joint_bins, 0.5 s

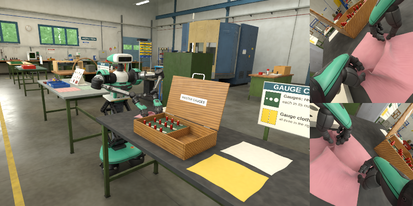R joints 100 38 -108 92 -117 42 -134, 604 -83 13, 2 1 -100, 92 40 3, 8, tips 17 44 119, 20 62 123, 5 71 124, -12 73 121, -27 74 109. L joints 112 32 -123 94 63 -37 61, 595 75 13, 2 0 -100, -94 35 -2, 11, tips 17 -41 120, 21 -63 123, 4 -70 124, -12 -70 121, -28 -71 109. Torso joints 226. Base. Camera 1951 -1083 573, -74 62 -25, 64 77 3

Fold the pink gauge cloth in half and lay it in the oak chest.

128 128 128 127 128 128 128 53 127 121 130 128 130 129 127 127 129 128 123 128 128 123 128 128 128 128 127 128 128 128 56 127 133 130 128 127 128 128 128 129 128 131 128 128 131 128 128 128 128 128
